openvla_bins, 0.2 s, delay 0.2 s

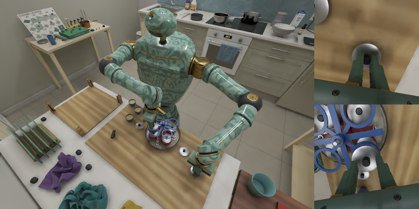R -23 102 740, 0 67 74, -39 68 -62, 32. L 195 327 698, -1 68 73, 82 43 -38, 12. Base. Camera 773, 0 -68 -74

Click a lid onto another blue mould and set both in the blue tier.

97 110 132 128 128 128 74 111 97 125 128 128 128 0 128 128 128
